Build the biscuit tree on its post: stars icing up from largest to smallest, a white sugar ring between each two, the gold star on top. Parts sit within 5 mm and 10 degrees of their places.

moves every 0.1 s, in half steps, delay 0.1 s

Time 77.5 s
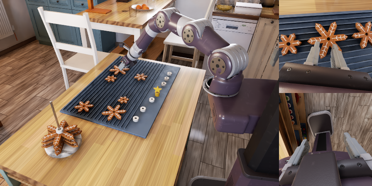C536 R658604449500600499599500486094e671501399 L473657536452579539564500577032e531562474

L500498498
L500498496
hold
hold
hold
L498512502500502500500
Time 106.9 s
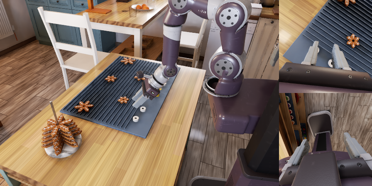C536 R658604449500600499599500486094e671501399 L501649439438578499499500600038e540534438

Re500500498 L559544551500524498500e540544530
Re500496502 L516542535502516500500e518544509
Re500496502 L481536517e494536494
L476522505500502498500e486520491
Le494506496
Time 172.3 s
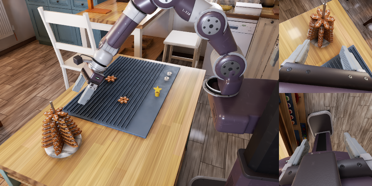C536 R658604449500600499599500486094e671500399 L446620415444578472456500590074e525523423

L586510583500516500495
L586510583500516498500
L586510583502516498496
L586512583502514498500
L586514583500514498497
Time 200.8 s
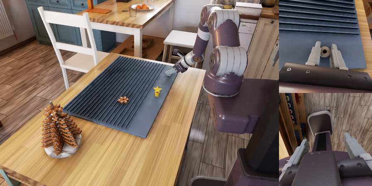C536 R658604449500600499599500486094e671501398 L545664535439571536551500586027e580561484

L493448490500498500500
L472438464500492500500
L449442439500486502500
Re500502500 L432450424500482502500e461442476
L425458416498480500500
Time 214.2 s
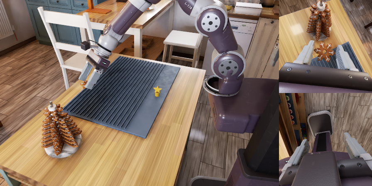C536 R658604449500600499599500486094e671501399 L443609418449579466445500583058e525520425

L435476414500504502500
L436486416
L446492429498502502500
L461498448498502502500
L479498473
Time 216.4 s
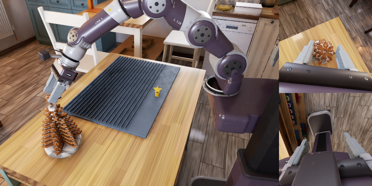C536 R658604449500600499599500486094e671501399 L420608394448579467447500585058e513531413

L494512496
L500516500
L502520500
L502524502
L502520500
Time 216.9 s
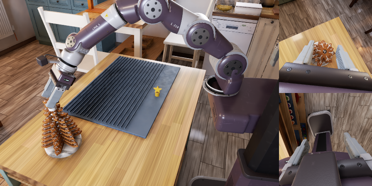C536 R658604449500600499599500486094e671501399 L419614394448579467447500585058e510534412

L502514500
L502508500
L504504500500502500511
hold
L502498500500500500500
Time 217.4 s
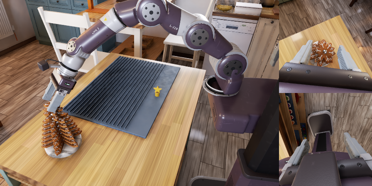C536 R658604449500600499599500486094e671501399 L419616394448579468448500585069e510536412

hold
hold
hold
L519482511
L539466524
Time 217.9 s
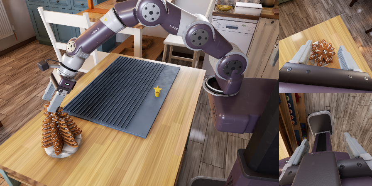C536 R658604449500600499599500486094e671501399 L420615394448579467447500585069e511534413

L562460539
L581472555500500500495
L591496563
L590516569500500500492
L588528569
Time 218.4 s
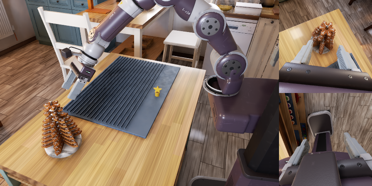C536 R658604449500600499599500486094e671501399 L440611408447578468448500585059e523522419

L586530569500500498496
L588532569
L588530571500500498496
L588530571
L588530569500500498496
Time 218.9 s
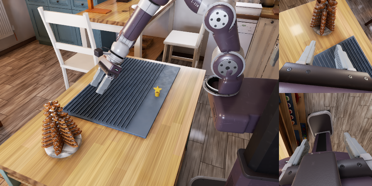C536 R658604449500600499599500486094e671501399 L462619426447578467448500585051e532519429

L588532569
L588530569502500498496
L588530569
L588530569500500500495
L588532569
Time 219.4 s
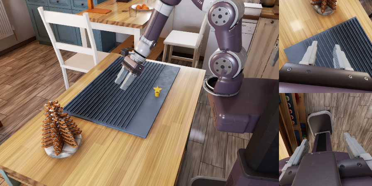C536 R658604449500600499599500486094e671501399 L484627443447578467448500585038e541521442

L588530569500502498500
L588530569
L590532569
L588530569
L588530569502500498497
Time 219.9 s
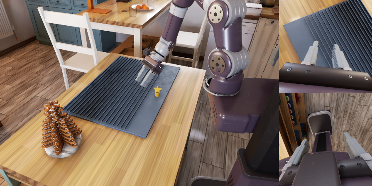C536 R658604449500600499599500486094e671501399 L506635461447578468449500586038e551527456

L588530569
L588532569
L588530569
L585530565
L571524554
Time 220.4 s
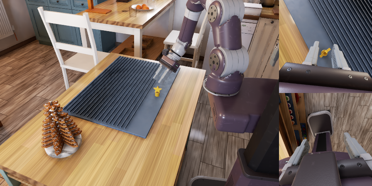C536 R658604449500600499599500486094e671501399 L528643478447578468448500586035e566535470

L554518539
L531510522502502498500
hold
hold
hold
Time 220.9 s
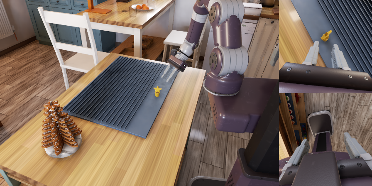C536 R658604449500600499599500486094e671501399 L535646484447579469449500586035e570538473

hold
hold
L498498498
hold
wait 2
L502496494500510500500
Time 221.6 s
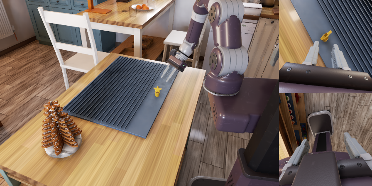C536 R658604449500600499599500486094e671501399 L535646484447579469449500586035e570538473

L503496488500522500500
L501498484500532500500
L501498484500536500500
L503498484500536502500
L503498484500536502500
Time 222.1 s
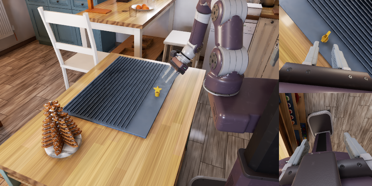C536 R658604449500600499599500486094e671501399 L535646481440579484474500597035e572534469

L503498484500536500500
L503498484500536500500
L503498484500536500500
L503498486500536500500
L505498486500532500500
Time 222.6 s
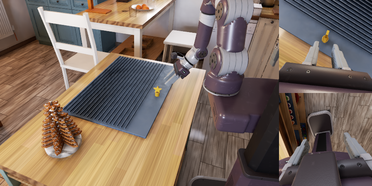C536 R658604449500600499599500486094e671501399 L536646477439579504507500600035e573532462

L505498488500526500500
L502498492500516500500
hold
hold
hold
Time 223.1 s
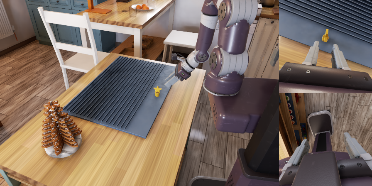C536 R658604449500600499599500486094e671501399 L537646475440579512519500598035e573532458

L490516501
L478534503
L468548504
L464552504
L468546504
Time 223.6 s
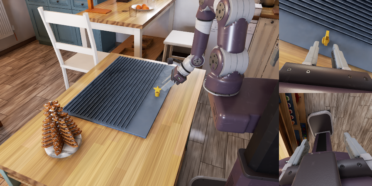C536 R658604449500600499599500486094e671501399 L531655477440579511519500598035e568540462

L474536505
L478528503
L482524501
L488518501
L494514502
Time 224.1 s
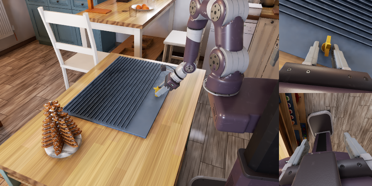C536 R658604449500600499599500486094e671501399 L525663478440579511519500598035e563548464

hold
hold
L500498498
L500498498500500500486
hold
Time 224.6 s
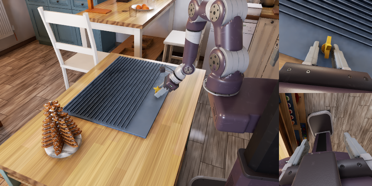C536 R658604449500600499599500486094e671501399 L524664478440579512519500598024e562549465

hold
L502498500500500500496
hold
hold
L500500498
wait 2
L498474496
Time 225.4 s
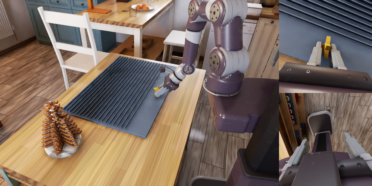C536 R658604449500600499599500486094e671501399 L525664478440579511519500598023e562549465

L492448492
L471432476500494500500
L448432457500486502500
L429436444500482502500
L421442436500482502500
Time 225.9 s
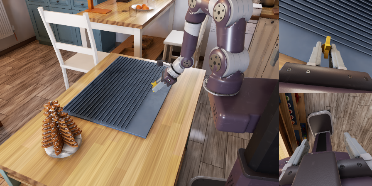C536 R658604449500600499599500486094e671501399 L517650472439579508514500599023e557535455

L420444433500480502500
L420446433498480502500
L419444435498480502500
L419444435500480502500
L419444435500480502500
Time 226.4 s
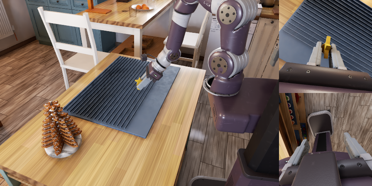C536 R658604449500600499599500486094e671501399 L496636456439579498497500600023e547524440

L422446434498480502500
L422446434498480500500
L421444436500480500500
L419444435500480502500
L419444435498480502500
